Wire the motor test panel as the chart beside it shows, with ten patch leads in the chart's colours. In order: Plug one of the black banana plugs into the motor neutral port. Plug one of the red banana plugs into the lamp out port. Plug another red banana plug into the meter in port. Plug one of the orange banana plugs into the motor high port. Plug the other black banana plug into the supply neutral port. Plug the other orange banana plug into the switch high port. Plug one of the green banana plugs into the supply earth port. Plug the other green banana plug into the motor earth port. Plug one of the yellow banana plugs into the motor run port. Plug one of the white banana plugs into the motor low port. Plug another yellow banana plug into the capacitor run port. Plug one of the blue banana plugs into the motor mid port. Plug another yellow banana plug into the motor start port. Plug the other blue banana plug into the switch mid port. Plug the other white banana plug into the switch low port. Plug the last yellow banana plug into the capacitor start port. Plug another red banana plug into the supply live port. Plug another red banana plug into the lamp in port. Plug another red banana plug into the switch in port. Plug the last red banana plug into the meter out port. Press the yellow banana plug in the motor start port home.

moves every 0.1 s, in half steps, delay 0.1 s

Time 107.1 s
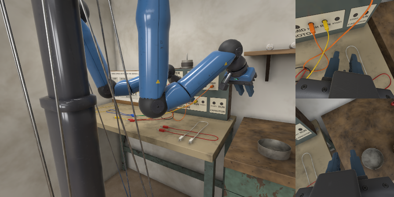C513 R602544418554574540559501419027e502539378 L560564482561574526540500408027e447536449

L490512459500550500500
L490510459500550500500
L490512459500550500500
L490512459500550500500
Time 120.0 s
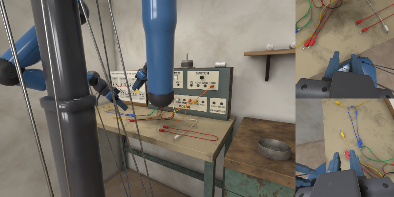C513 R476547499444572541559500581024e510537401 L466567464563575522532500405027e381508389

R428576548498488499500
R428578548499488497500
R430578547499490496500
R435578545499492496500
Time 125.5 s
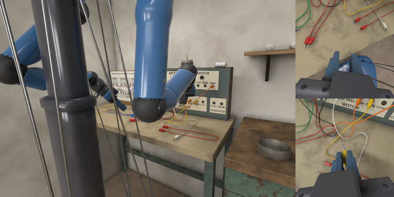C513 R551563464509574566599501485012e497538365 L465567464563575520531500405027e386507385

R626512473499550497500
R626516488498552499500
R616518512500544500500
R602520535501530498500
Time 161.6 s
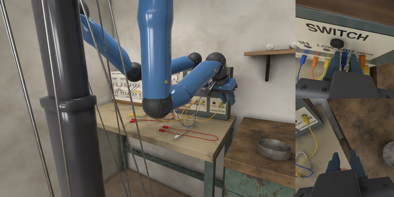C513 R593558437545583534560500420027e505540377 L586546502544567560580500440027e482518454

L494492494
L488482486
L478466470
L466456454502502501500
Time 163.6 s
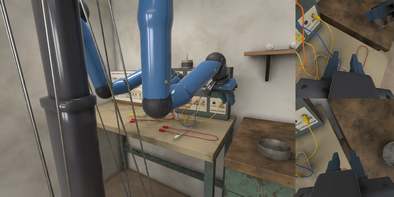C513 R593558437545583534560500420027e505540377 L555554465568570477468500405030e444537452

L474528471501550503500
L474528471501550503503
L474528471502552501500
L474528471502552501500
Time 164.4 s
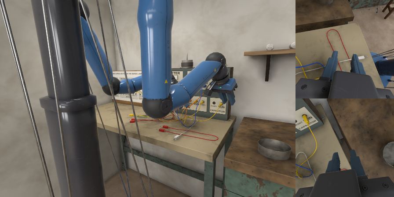C513 R593558437545583534560500420027e505540377 L543567451530572438410500456033e453534457

L474528471502552501500
L473528473504550501500
L473530473504550501500
L473534473502550501503
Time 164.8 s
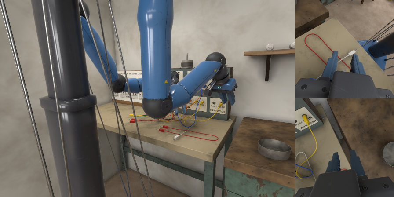C513 R593558437545583534560500420027e505540377 L537573445504573432400500495033e460531458

L477546474502544501500
L481554479503536499500
L488546490501520498500
L497532497500506500500
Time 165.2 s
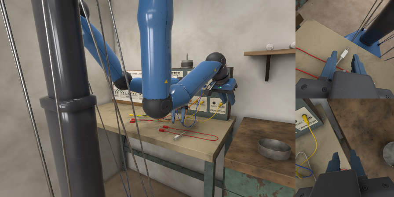C513 R593558437545583534560500420027e505540377 L532583439481574436404500529036e467527456

L500516500
hold
hold
hold
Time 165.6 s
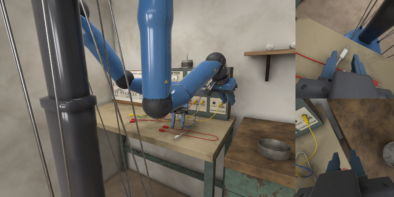C513 R593558437545583534560500420027e505540377 L532588439479574436405500532036e469527456

L497510491
L495522482502500501500
L493532477
L494538479
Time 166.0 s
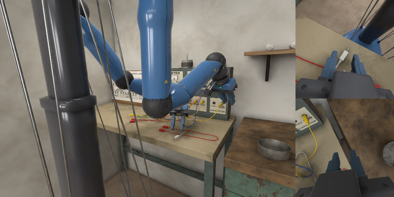C513 R593558437545583534560500420027e505540377 L531591436479574437405500532036e468527455

L496532486
L498522493501500498464
hold
hold
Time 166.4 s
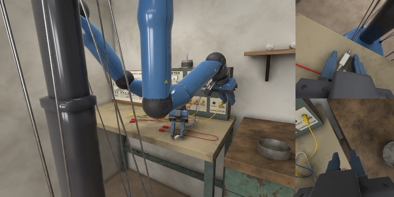C513 R593558437545583534560500420027e505540377 L530598433479575437405500532035e469527454

L500500500
hold
hold
L500498500
L500488500
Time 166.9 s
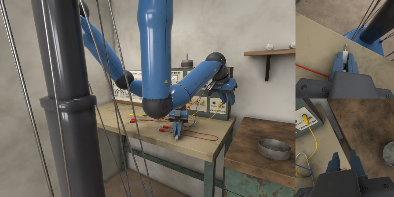C513 R593558437545583534560500420027e505540377 L530597434479575437405500532012e469527454

L500472500
L501446503500496500500
L506426508500488500500
L510430520499472502500
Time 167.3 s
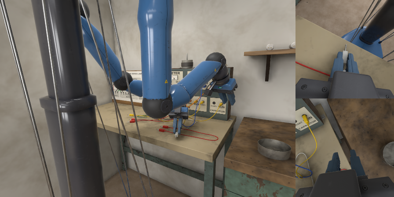C513 R594558437545583534560500420027e505540377 L531591434480575437405500530012e466529454

L517442531497456501500
L520456536498448499500
L522468536500448500500
L522474536500448500500
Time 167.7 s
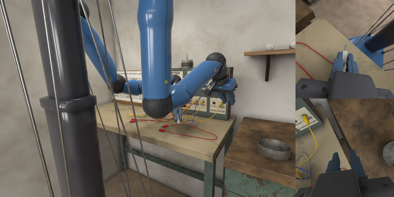C513 R593558437545583534560500420027e505540377 L534578440500575434400500501012e458532455

L522474536498448499500
L522472536498448499500
L522472536500450500500
L522474536500450500500
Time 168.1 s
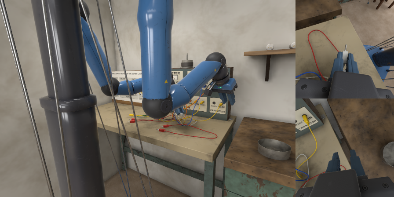C513 R593558437545583534560500420027e505540377 L539572448526574438408500461012e450535455

L522474536500448500500
L520472536500448500500
L520472536501448498500
L521474534500450500500
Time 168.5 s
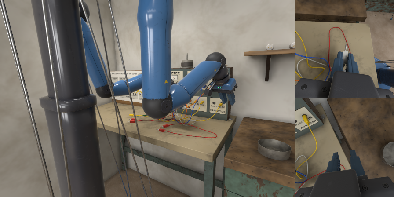C513 R593558437545583534560500420027e505540377 L544566457547574453430499429012e444537453

L523472534500450500500
L522472536502448501500
L521472538500448500500
L522472536500448500500
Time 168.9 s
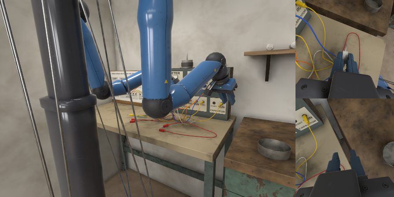C513 R593558437545583534560500420027e505540377 L548560465562575476463500407012e441538451

L520474536500448500500
L520472536501448498500
L522472536500448500500
L522472536500450500500
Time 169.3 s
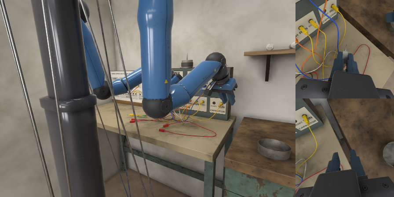C513 R593558437545583534560500420027e505540377 L553554473567574502503500400012e442538450

L520474536500450500500
L520472536500448500500
L522472536500448500500
L521474538500448500500
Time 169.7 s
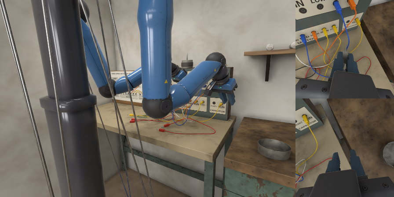C513 R593558437545583534560500420027e505540377 L558547481561574527541500409012e450535450

L523476541500448500500
L529484547500452500500
L537494556500458500500
L539510556500476500500
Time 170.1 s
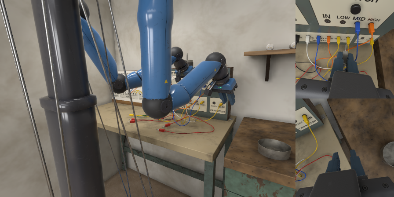C513 R593558437545583534560500420027e505540377 L564543491546575548573500432012e464530451

L535522549500492500500
L523520534
L512512521
L505506510
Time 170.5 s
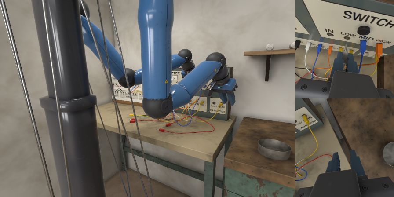C513 R594558437545583533560500420027e505540377 L571546501539575554581500441012e473524454

hold
hold
hold
hold
L506500506
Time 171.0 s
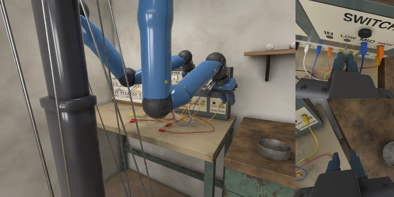C513 R593558437545583534560500420027e505540377 L572547503540575553580500440012e473524455

L511500512499500502500
L512498516
L514500517
L513500519
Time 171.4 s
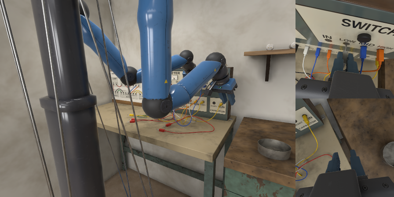C513 R593558437545583534560500420027e505540377 L574547505539575553580500440012e475522456

L513500519
L515500519
L516500522
L521502528
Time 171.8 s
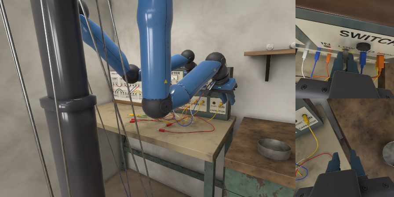C513 R593558437545583534560500420027e505540377 L576547508539576553580501441012e478520458

L521500528
hold
L518500523
L510500514
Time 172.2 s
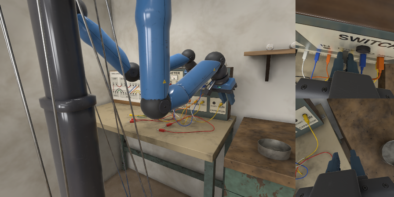C513 R592557436546582534560500420027e505540377 L576547508538577552580501440012e480518459

L503500503
L501500503
hold
L503500503
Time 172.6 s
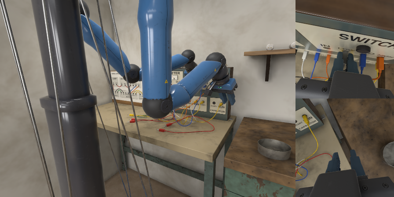C513 R594558438545583534560500420027e505540377 L576547508539576553580500440012e478520458

hold
L503500503503500499515
hold
hold
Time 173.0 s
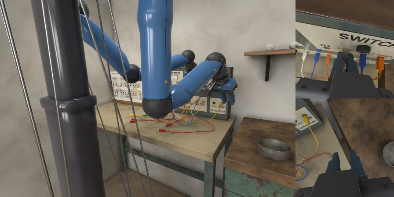C513 R593558437545583534560500420027e505540377 L576547508539575553580501440012e478520458

hold
hold
hold
R497500501500498500500
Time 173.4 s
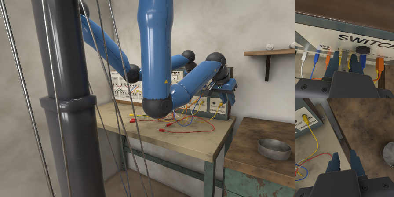C513 R594558437545583534560500420027e505540377 L577547509539575553580501440027e478520458

R485500508500492500500 L494492494
R468502515501484498500 L488482486
R442506530503472497500 L479468472
R419510543503460497500 L467456458
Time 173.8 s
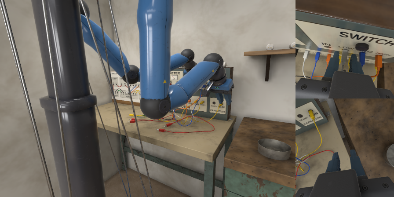C513 R588559440543582538567499426027e503539375 L575544507539575553580501440027e477521457

R407510548503454497500 L449456448
R402510551504450499500 L431464447500498500500
R399512554504450499500 L412480474500496500500
R399512554505450497500 L398494510500494500500
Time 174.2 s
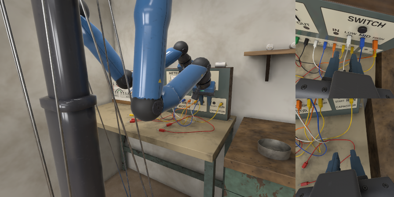C513 R568561451528580553589500454027e497538368 L562535496539575554581500441027e470526453

R401512554504448499500 L393504533500492500500
R400510556506448500500 L395508540500492500500
R400512556506450502500 L396510543500492500500
R399512554504450501500 L396510543500492500500
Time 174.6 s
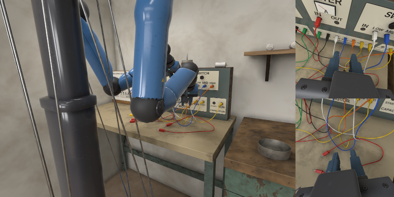C513 R542565465503578563600500496027e498537363 L536536504537574556584499446027e450535452

R400510552506450502500 L395508540501492503500
R401510553506450502500 L395508540501492503500
R403512553504450501500 L396508543500492500500
R411510549504454501500 L396508543500492500500
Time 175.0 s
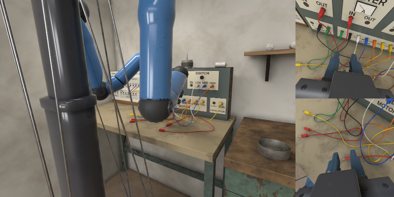C513 R520567476479576562594500533027e505539367 L513538513533574558587500450027e434539449

R434506536503466503500 L397508541502494501500
R459504523501478503500 L397508539502494501500
R482502511 L397508539500492500500
R495498503502498501500 L397508539500492500500
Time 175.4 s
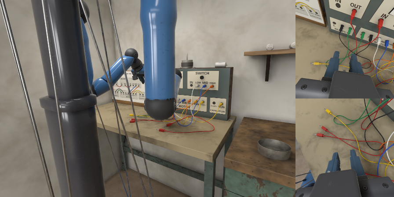C513 R510568482467575558587500550027e507539372 L492540521531574559589500454027e423540444

L397508539502492501500
L397508541502492501500
L397508541502492501500
L397508541500492500500
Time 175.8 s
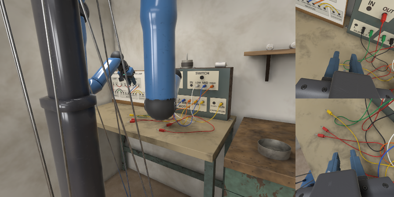C513 R510568482467574558587500550027e507539372 L469542530528574561591499459027e417539436

L397508541500492500500
L399508541501492503500
L402508538501492503500
L409506534500494500500
